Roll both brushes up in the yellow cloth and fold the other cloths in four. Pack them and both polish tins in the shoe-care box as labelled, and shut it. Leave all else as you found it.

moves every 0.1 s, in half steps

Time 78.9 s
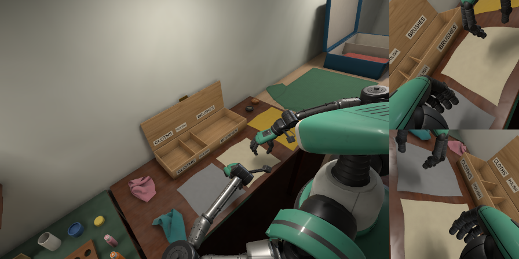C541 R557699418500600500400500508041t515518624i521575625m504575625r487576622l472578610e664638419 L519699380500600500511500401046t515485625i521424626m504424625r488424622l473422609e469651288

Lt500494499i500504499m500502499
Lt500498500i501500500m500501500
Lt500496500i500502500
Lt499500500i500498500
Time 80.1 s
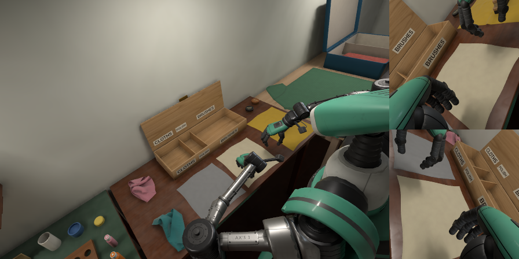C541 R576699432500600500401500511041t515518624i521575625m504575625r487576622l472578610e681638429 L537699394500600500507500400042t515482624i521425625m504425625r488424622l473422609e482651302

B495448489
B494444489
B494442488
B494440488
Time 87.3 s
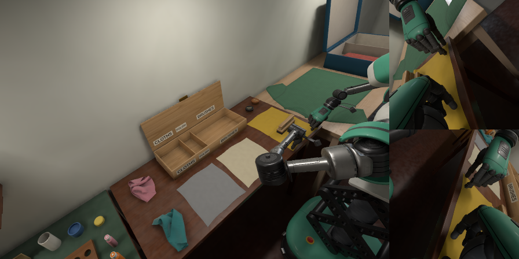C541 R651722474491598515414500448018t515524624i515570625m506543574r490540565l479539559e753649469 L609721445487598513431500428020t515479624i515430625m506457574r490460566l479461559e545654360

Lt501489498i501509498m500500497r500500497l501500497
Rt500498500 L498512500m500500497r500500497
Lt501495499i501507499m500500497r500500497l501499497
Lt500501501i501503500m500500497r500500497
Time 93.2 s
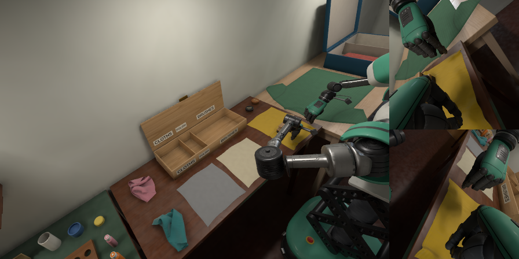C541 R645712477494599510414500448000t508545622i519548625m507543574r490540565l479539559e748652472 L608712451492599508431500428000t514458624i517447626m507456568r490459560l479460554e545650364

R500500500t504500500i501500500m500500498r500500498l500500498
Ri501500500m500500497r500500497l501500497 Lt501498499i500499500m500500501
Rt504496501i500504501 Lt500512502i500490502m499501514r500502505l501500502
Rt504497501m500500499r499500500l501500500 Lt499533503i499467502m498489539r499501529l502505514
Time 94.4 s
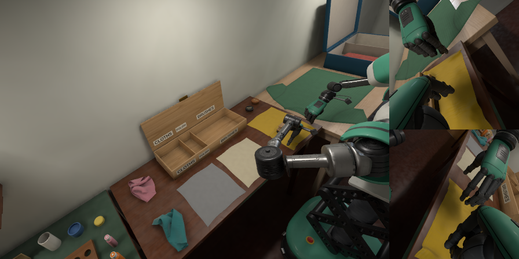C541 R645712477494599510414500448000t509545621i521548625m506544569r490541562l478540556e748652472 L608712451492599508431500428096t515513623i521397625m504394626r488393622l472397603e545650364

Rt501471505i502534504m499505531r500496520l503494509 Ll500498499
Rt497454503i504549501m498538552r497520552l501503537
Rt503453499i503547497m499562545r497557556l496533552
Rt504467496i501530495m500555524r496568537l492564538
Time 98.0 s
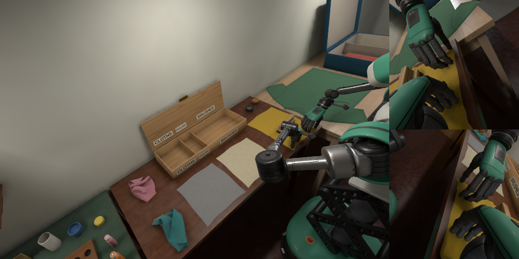C541 R646722472498600500412498453047t515516624i521578625m504578626r488579622l472580609e747657472 L610721448501600501433502425047t515484624i521422625m504422625r488421622l473419609e546655364

hold
R500508500
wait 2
R500508500r500498500l500498500 L500510500r500502500l500502500
R498508500t500506500i500497500m500498500r500493500l500494500 L500510502t501494500i500503500m500501500r500506500l500506500
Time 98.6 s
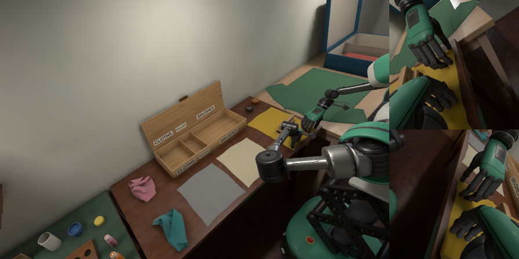C541 R646722472499600500412499453047t515515624i521578625m504578626r488579622l472580609e746657472 L610721448501600501433501425047t514484624i521423625m504422625r488422622l473420609e546655364

Rt501515498i500493499m500496499 L502510502t502484498i500508499m500504499
R496508499t502525495i500488498m500493498 L502510502t502474495i500513498m500506499
Rt503532492i500485497m500491498r500497500l500497500 L502510502t503469492i500515497m500509499r500503500l500503500
R495506497t502525492i500487497m500491498r500496500l500496500 L502508502t502477493i500514497m500509499r500505500l500505500
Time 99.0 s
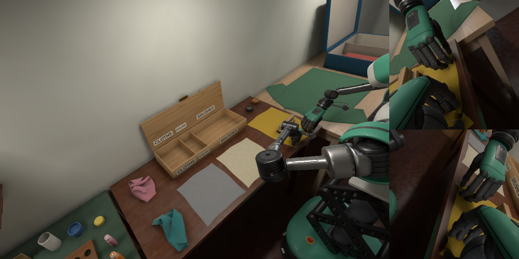C541 R645723471498600499412498453018t517537620i521568624m504571624r488572622l472574609e746658472 L611721449501600501433502425017t516462620i521432624m504428624r488427622l473426609e546656364

R496504499t501512496i499489498m500492499r500494500l500494500 L500506502t501489497i500512498m500508499r500507500l500506500
Rt500501501r500493500l501493500 L502506502t500500501i500508499r500507500l500507500
R498502500t499493504i500496500r500494500l501493500 Lt499507504i500503500m500503501r500506500l500506500
R498502500t499491505i500498501m500499501r500495500l500495500 L502506502t499508504r500505500l500505500
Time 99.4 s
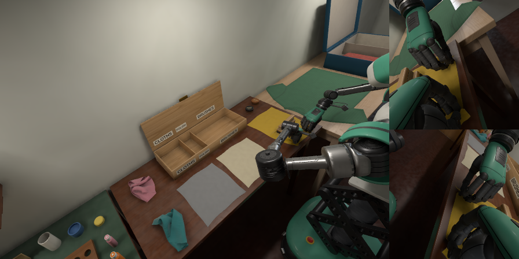C541 R644723471498600499412498453001t517546618i520561623m504563623r488564622l473566609e745659472 L612722450502600502433502425001t517454618i521440623m504436623r488435622l472434609e547656365

R496502499t499491504i500500501r500496500l500496500 Lt499509504i500499501m500500501r500502500l500502500
Rt499493503l500497500 L502506502t499511504i500497502m500498502r500499500l500498500
R498504498t499494502i500502501m500499501r500497500l500497500 Lt499512503i500494502r500497500l500496500
R498504500t499494502i501503501m500500501 Lt499512503i500493502m500497502r500497500
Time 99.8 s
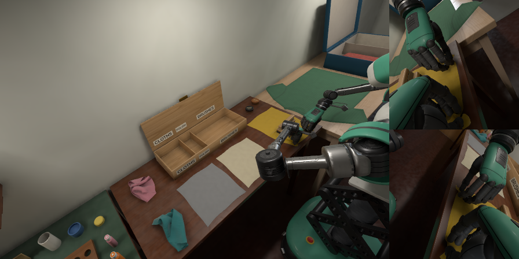C541 R644723471498600499412498453007t516539621i520559623m504563624r488561622l472562609e745659472 L612721450502600502433502425008t516462622i521440624m504437624r488437622l472434609e547656366

R498504500t499493502 L500508500t499511503i500493502
Ri500503501l500499500 Lt499511503m500497502
Rt499494502i500502501 Lt500511502i501496501m500497501
Lt500511502i501497501
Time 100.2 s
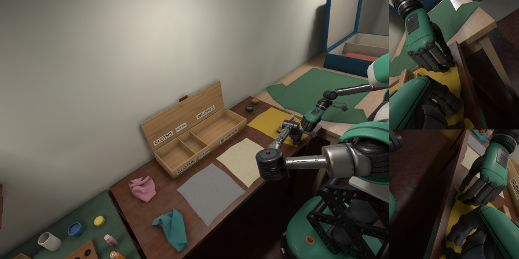C541 R643723470498600499412498453010t516537622i521561624m504562625r488559622l472560609e745659472 L613721451501600502433502425018t515468624i521435625m504435625r488434622l472432609e547656366

Rt500494502i500502501
Rr500499500 Lt500509502
Lt500509501
R503506503 L497510497t500511501i500497500r500499500l500499500
Rt499493502i500503501m500502501r499504500l500504500 L495510497
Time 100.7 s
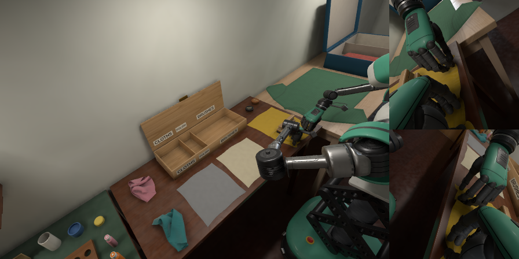C541 R643722470498600499412498453011t516536623i521562625m504563625r488558622l472560609e745659472 L612721451501600501433502425026t515474624i521433626m504433626r488434622l472432609e547656367

R505506503t499490502i500506501m500505501r500509500l500509500 L493510494500500500500t500512501i500495500m500498500r500497500l500497500
R509506506498500502500t499489501i500507500m500506500l500509500 L493510494
R511506507t500489502r500507500l500507500 L494510492t500512500i499495500m500496499r500495500l500496500
R511506507t500485501i500507500m500506500r500507500l500507500 L494510492500500498500i500499500
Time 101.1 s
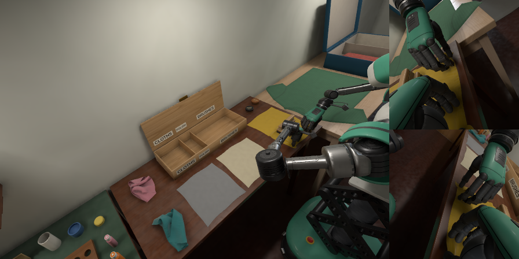C541 R645722471497600499412497453022t515531623i521568625m504568625r488568622l472570609e746658472 L612721450501600502433502426035t514479624i521428626m504430625r488430622l472428609e547656366

R509506506500500502500i500503500m500503500r500505500l500504500 L494510492t501512500i500498500m500495500r500495500l500495500
R511508507t500482501i500505500m500505500r500506500l500506500 L493510494
R511508507t500484501 L493508494t502512500i500496499m500495500r500496500l500495500
R511508507498500502500t500481501i500505500m500505500r500505500l500506500 L493508494m500497500
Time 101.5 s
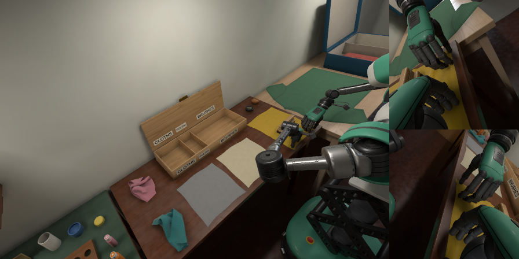C541 R646722472496600499412496452038t515521623i521574625m504574625r488574622l472576609e747657471 L611721449501600502433503426045t515485624i521425625m504425625r488425622l472423609e546656364

R509508506t501483501i500504500m500504500r500504500 L493508494t502510501i500496500m500496500r500496500l500496500
Rt501482501i500504501m500504500r500504500l501504500 Lt501509501
R507506504t501481500i500504500m500504500r500504500l501504500 L497504495t501511500i500497500m500497500r500496500l501497500
R507500504t501480500i500503500 L497500497t501512500
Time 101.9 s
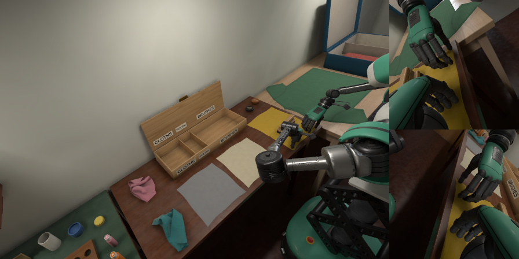C541 R647722472495600498412495452049t515514624i521578626m504578625r488579622l473581609e748656471 L611721448502600502433503426049t516486624i521422625m504422625r487422622l472420609e546656363

R505492503t500483499i500503500m500503500r500504500l500503500 L497492497t500512500i500497500m500497500r500497500l500497500
R502482502 L498482500502500498500l500498500
R500474500t500504501i500498500m500498500r500498500l500497500 L500476500t499497500m500497500r500498500l500498500
R500476498t500503501i500501500m500502500r500501500l500501500 L500478500t499492500e496484499
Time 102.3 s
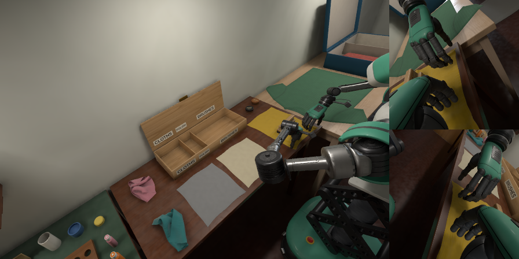C541 R647718473495600498412495453064t515501624i521580625m504580625r488581622l473582609e749654471 L610717448502600503433504426062t515495624i521419625m504419625r487418622l472416609e546655362

R500482498t500510501m500502500 L500484500t499492500m500499500l500499500
Rt500505500 L500492500t500495500
Rt500505500
Rt500505500
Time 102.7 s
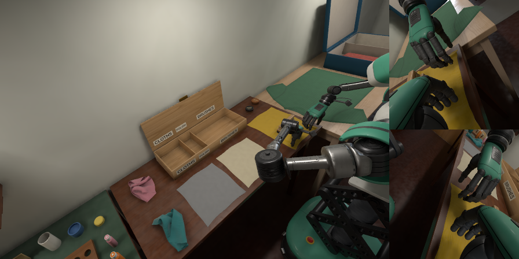C541 R647717473495600498412495453060t516507624i521582625m504582625r488583622l472585609e749653471 L610716448502600503433504426056t515489624i521419625m504418625r487418622l472416609e545653362

Rt500510500i500495500m500497500 Lt500499500
R500500500500504500500t499502500i500502500m500501500r500501500l500501500 L500500498500496500500t500501500i500498500m500499500r500498500l500499500
R504498501500510502500 L501498496500488498500
R508496502497518503500t500495500i500505500m500504500r500503500l500502500 L501498494502482498500t500502500i500497500m500497500r500497500l500497500
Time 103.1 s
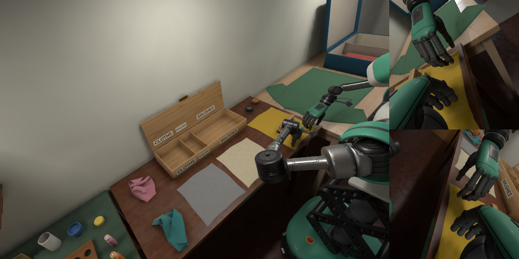C541 R648717473495600498410494457057t515511624i521583625m504583625r487583622l472586609e750652470 L610716448503600503437504422057t515489624i521417625m504417625r487416622l472415609e545653362

R510496502497524503500t500497500i500503500 L499496494505476497500m500498500l500498500
R512496503499528504500t500496500i500503500m500504500r500504500l500503500 L502496492505474497500t500503500i500497500m500497500r500497500l500497500
R514496503499530506500r500502500 L500496490505470497500
R514496503499532506500t500496500i500504500m500504500r500503500l500503499 L500496490505468497500t500504500i500496500m500496500r500496500l501499500
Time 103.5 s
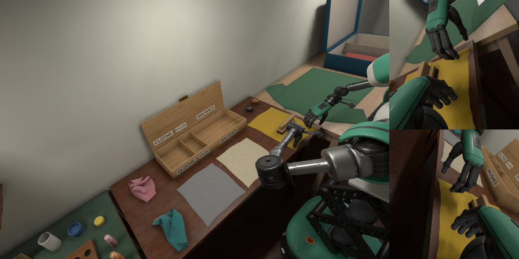C541 R649716474491600498404491473064t515507624i521586626m504586625r487587622l472589609e754646468 L610715447504600507451508413062t515492624i521414625m504414625r487414622l472411609e545655357

R514496503499532506500 L500496490505466497500l500498499
R514496503499534506500t500496500i500504500m500504500r500504500l500503499 L502494490507466497500t500504500i500496500m500496500r500496500l500497499
R514496501499534506500 L502494490508466500500t500503500l500496499
R514496501500532508500t500496500i500504500m500503500r500504500l500503499 L502496490508466500500t500504500i500496500m500496500r500496500l500496499
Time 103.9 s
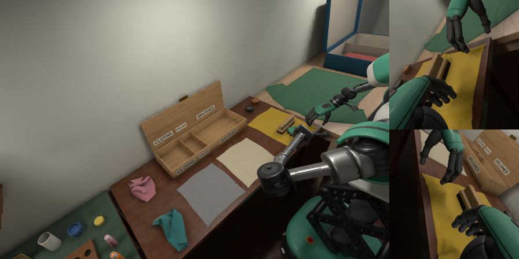C541 R652715474487599500401487499072t515503625i521590626m504591625r487591622l472593608e758638465 L611714444503599513476513404071t515496624i521410625m504410625r487409622l472407608e546660353

R512496501500530508500m500502500 L502498492509468498500
R511498498500528508500t500497500i500503500m500503500r500504500l500503499 L502498492509472498500t500504500i500496500m500496500r500496500l500497499
R507498497500524508500t500498500i500502500 L502498492511476498500e506518491
R507500497502522511500t500497500i500503500m500503500r500503500l500503499 L504500493512478501500t500504500i500497500m500497500r500497500l500497499
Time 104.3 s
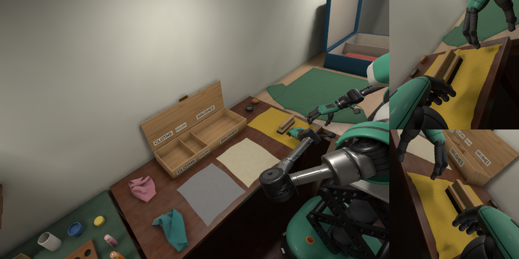C541 R654714474481598503403481517079t515500624i521594626m504594625r487595622l472596607e760632462 L611714443501598520495520402079t515500624i521406626m504406625r487405622l472404607e548665350

R505502495503520513500 L506502493514480501500
R504506493505518515500t500497500i500503500m500503500r500503500l500502499 L507504495516484500500t500503500i500497500m500497500r500497500l500498499
R502508492506514518500 L507508495518486500500l500498499
R502510492506512520500t500497500i500503500m500503500r500503500l500502499 L505510495520486501500t500503500i499497500m500497500r500497500l500497499
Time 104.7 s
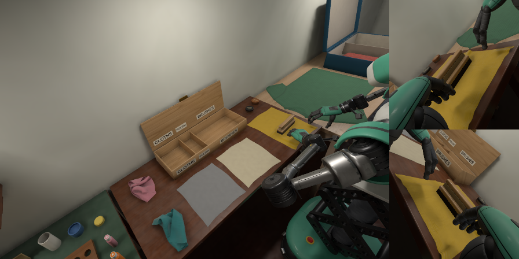C541 R655716473471595510409469528086t515496624i521597626m504597625r487598622l472596606e763633459 L612715442498595531506531405086t515504624i522402626m504403625r487402622l472404606e550670348

R502514492505512522500e514526485 L507512495522486501500
R502516492507512522500m500502500l500503499 L507514495524488503500m500498500
R502516492509508523500r500501500 L507518497524492503500
R502518492509506523500 L504516499524494503500
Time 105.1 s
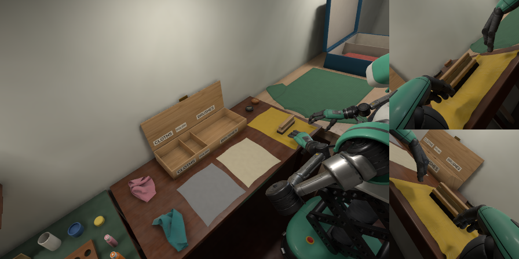C541 R654718473459590517416456532089t515495624i521599626m504599625r487599622l472599605e764638456 L613717442494589544512545411090t515506624i521401626m503401625r487401622l472401605e554677344

R498522498508502520500 L502520500522498503500
R498524502508498520500 L500524502522500503500
R494528507508496520500 L494528507520504503500
R494530509506496518500 L492532508518504502500
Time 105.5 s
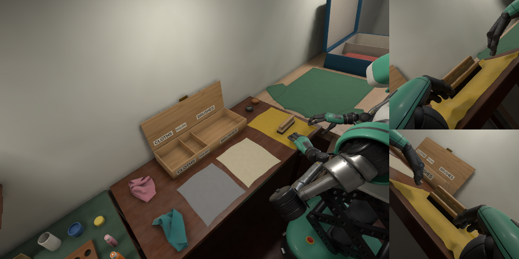C541 R654722473446581521424442529089t515495624i521599626m504599625r487600622l472599605e761642461 L613722443492582557511558419090t515506624i521401626m503401625r487401622l472401605e557680340

R494530509505496513500 L492530508516504502500e507502495
R494528507504496509500 L495528505512504501500
R497522503 L497522503506502501500
R500522500 L500520500
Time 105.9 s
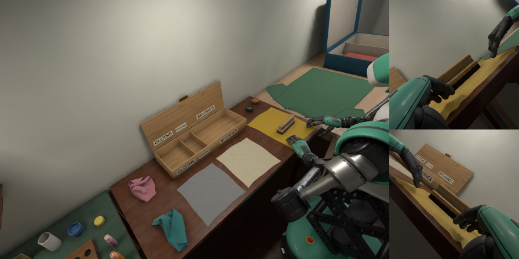C541 R652728474440577522428436526089t515495624i521599626m504599625r487600622l472599605e756646466 L612728445493577564508564424090t515506624i521401626m503401625r487401622l472401605e558681339

R500516500500500500500 L500514500
R500516500 L500514500
R500512500 L500512500
R500510500 L500508500
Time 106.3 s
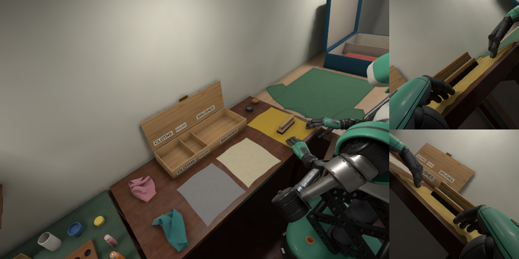C541 R652731474439576522428436526090t515495624i521600625m504599625r487600622l472599605e754648468 L612730445493577564508564424090t515506624i521401625m503401625r487401622l472401605e559682339

R500506500
Lm501500500
Li501500500
Ri500497500
Li501501500m500501500
Rm500498501
Ri500497501 L500502500
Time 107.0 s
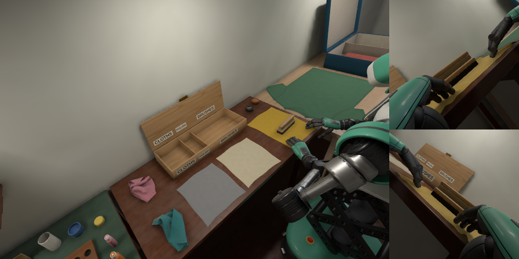C541 R652732474439576522428435526091t515495624i521601625m504601625r487600622l472599605e754648468 L612731445493576564508564424090t515506624i522400625m504400625r487401622l472401605e559683339

R500502498 L500502498i500501500
R503502495i500496501m500497500 L503502497
R506504491i500496501 L506502493
R511504488m501496500 L509502488i499502501m500503501
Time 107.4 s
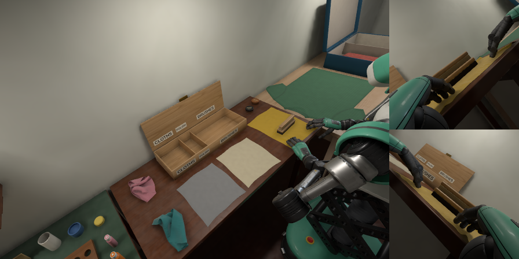C541 R653732473439576522428435526091t515495624i521601625m504601625r487600622l472599605e754648468 L613731444493576564508565424091t515506624i521400625m504399625r487401622l472401605e559683339

R514504485 L512500484
R514502483i500495502 L514500483
R515504481 L514502483i500503500
R515504481 L515502481i500503500m500504500
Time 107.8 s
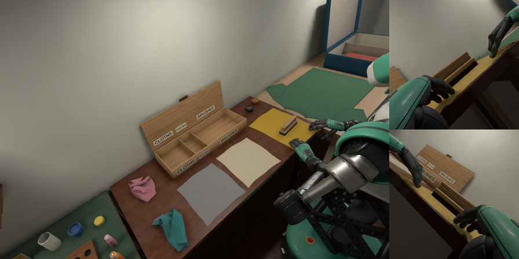C541 R655731470439576522428435526091t515495624i521601626m504600625r487600622l472599605e755647467 L615731441493576564508565424091t515506624i521400625m504399625r487401622l472401605e560683337

R515504481i500494501m500496501 L515502481
R514504483 L514502483
R514504485 L511502486i501502501
R511504488 L509502490
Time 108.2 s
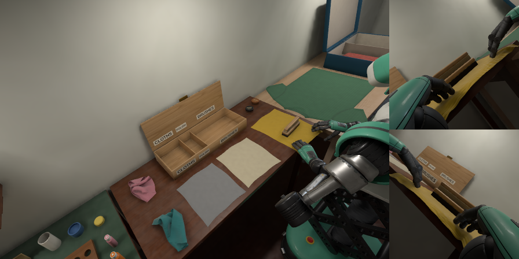C541 R658731467439576522429435526090t515495624i521600625m504600626r487600622l472599605e757647465 L618731437493576564508565424090t515506624i521400625m504400625r487401622l472401605e561684336

L506502493
R503506497i500494501m500496500 Li500503501
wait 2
Ri500494501
hold
Ri501493501
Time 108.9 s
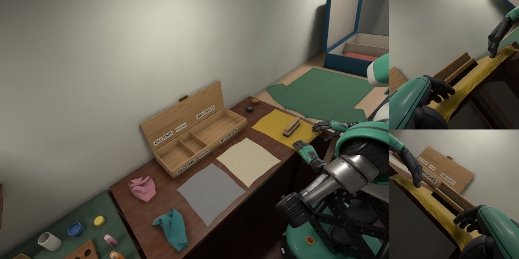C541 R658731466439576522429435525090t515495624i521600625m504600625r487600622l472599605e757647465 L618731437493576564508565424090t515506624i521400626m504400625r487401622l472401605e561684335

R497500497m500495500 L499498504
R489496495i500495501m500496500l500501500 L498494508i500504500m501504500
R482492496i500497501m500498500l501500500 L497490512
R480490499t500501500i500498500r500499500l500499500 L497486514t500499500e493496513
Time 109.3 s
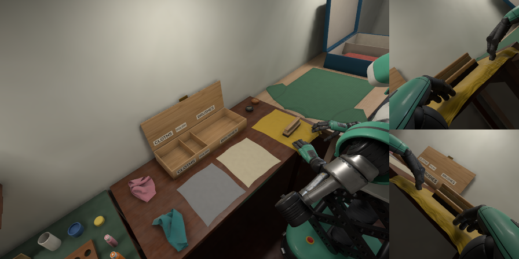C541 R656730466439576522428436526087t515495624i521596626m504597625r487600622l472599605e757647465 L618729438493577564508564424086t515506624i521404626m505404625r487401622l472401605e561684336

R480490506m500501500 L494488517i500499500m500499500
R481492510i500501500 L492492519m499498500r500501500l500501500
R482496514i500502500r500499500 L489496520i500498500
R481496518t500501500i500501500l499502499 L487498522t500499500i500500499m499500500l500498499
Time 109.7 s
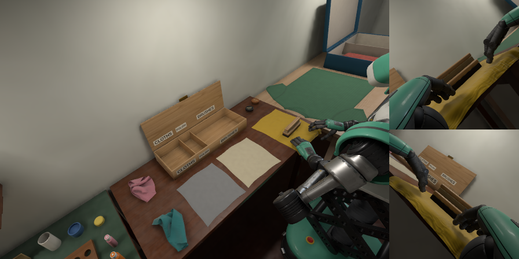C541 R653729467440577522428436526086t515496624i521597626m504597625r487599622l473595607e755647466 L617728442493577564508564424087t515505624i521403626m504403625r487401622l472402605e560684338

R481496518t500504501i500498500m500499500r500499500 L487498522r500501500l500502501
R483498519t500501500i500500499l500502499 L487498522t500498500i500501500m500502500l500502501
R486498515t500502500i499500500r500498500l500502499 L490498516r500502500
R491498510t500507501i500498501m500498500r500496500l500501500 L493498513t500498500i500503500r500501500l500502501
